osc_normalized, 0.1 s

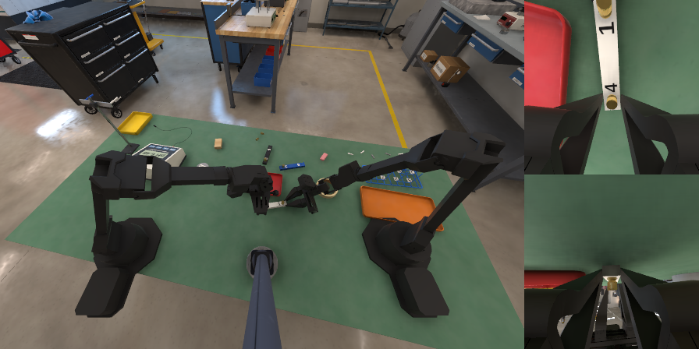R 224 -101 867, -12 82 -57, -99 -15 -1, 19. L 208 4 880, 1 1 -100, -100 -2 -1, 21. Head 0 55. Camera -88 0 1508, 57 0 -82, 0 -100 0

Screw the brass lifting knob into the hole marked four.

[0.000, 0.000, 0.000, 0.000, 0.000, 0.000, 0.72, 0.000, 0.000, 0.000, 0.000, 0.000, 0.000, 0.46, 0.000, 0.000]
